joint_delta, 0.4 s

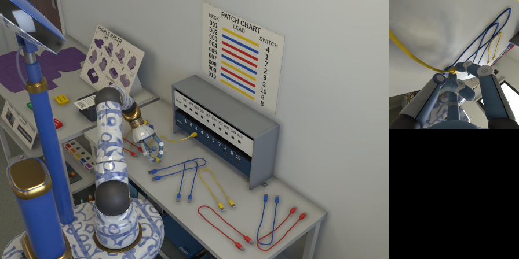R joints -67 56 -10 77 -20 79 143, 376 331 40, 16 -63 -76, 19 -74 65, 19, tips 0 28 99, 13 4 143, -12 3 143. Torso joints 498. Base. Camera -284 -1021 1291, 43 68 -59, 85 -53 0

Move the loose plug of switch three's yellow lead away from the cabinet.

R494496519517592547637485t500500500i486498493m514498493 B500500500
